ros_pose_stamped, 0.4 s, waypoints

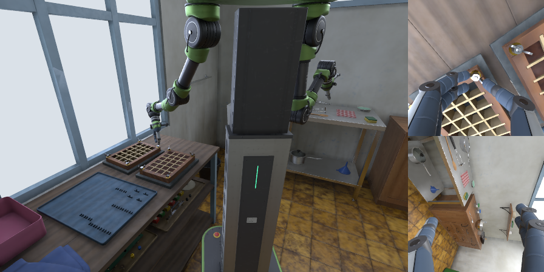R 433 -608 472, 65 -71 -28, 19 -21 96, 126, tips 0 -75 146, 12 74 147, -12 74 147. L 423 541 100, 0 0 -100, -92 -39 0, 21, tips 0 19 145, 12 -19 147, -12 -18 146. Base. Camera -904 222 721, 92 0 -40, -1 -100 -1
right_pose: {position: {x: 0.4328, y: -0.6077, z: 0.4723}, orientation: {x: 0.746, y: 0.287, z: 0.217, w: 0.561}}
right_gripper: {position: 0.1261}
right_thumb: {thumb_x: 0.0000, thumb_y: -0.0749, thumb_z: 0.1456}
right_index: {index_x: 0.0115, index_y: 0.0737, index_z: 0.1467}
right_middle: {middle_x: -0.0115, middle_y: 0.0737, middle_z: 0.1467}
left_pose: {position: {x: 0.4225, y: 0.5412, z: 0.1002}, orientation: {x: 0.832, y: -0.555, z: -0.001, w: 0.000}}
left_gripper: {position: 0.0210}
left_thumb: {thumb_x: 0.0000, thumb_y: 0.0195, thumb_z: 0.1452}
left_index: {index_x: 0.0115, index_y: -0.0188, index_z: 0.1467}
left_middle: {middle_x: -0.0115, middle_y: -0.0184, middle_z: 0.1464}
base: {forward: 0.0000, left: 0.0000, turn_left: 0.000}

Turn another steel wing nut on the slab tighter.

right_pose: {position: {x: 0.4323, y: -0.6079, z: 0.4724}, orientation: {x: 0.745, y: 0.287, z: 0.217, w: 0.561}}
right_index: {index_x: 0.0115, index_y: 0.0736, index_z: 0.1468}
right_middle: {middle_x: -0.0115, middle_y: 0.0736, middle_z: 0.1468}
left_pose: {position: {x: 0.4212, y: 0.5395, z: 0.0782}, orientation: {x: 0.794, y: -0.608, z: 0.002, w: -0.001}}
left_gripper: {position: 0.0215}
left_thumb: {thumb_x: 0.0000, thumb_y: 0.0198, thumb_z: 0.1449}
left_index: {index_x: 0.0115, index_y: -0.0191, index_z: 0.1464}
left_middle: {middle_x: -0.0115, middle_y: -0.0188, middle_z: 0.1465}
base: {forward: -0.0001, left: 0.0000, turn_left: 0.000}
